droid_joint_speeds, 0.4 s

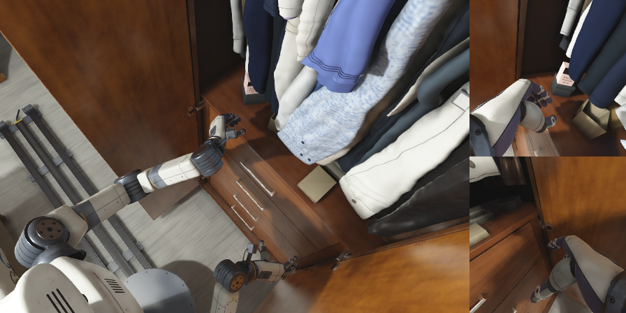R joints 12 14 -28 124 -27 -93 106, 547 -182 1089, 67 24 -71, 34 -94 1, 96, tips 15 -12 123, 23 106 124, 6 106 125, -10 40 66, -21 39 60. L joints 45 12 -27 100 -17 -94 109, 704 198 1231, 77 -21 -60, -26 -97 0, 26, tips 15 -26 125, 21 -67 125, 4 -67 126, -13 -69 122, -27 -70 110. Torso joints 860. Base. Camera 305 -137 2224, 29 25 -92, 75 -66 6

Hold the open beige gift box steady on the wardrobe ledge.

[-0.01, 0.01, 0.01, -0.02, 0.01, 0.01, 0.00, 0.00, 0.000, 0.000, 0.000, 0.000, 0.000, 0.000, 0.000, 0.000, 0.000, 0.000, 0.000, 0.000, 0.000, 0.000, 0.000, 0.06, -0.03, -0.01, -0.07, -0.01, -0.04, 0.01, 0.72, 0.000, 0.000, 0.000, 0.000, 0.000, 0.000, 0.000, 0.000, 0.000, 0.000, 0.000, 0.000, 0.000, 0.000, 0.000, 0.001, 0.000, 0.000, 0.000]
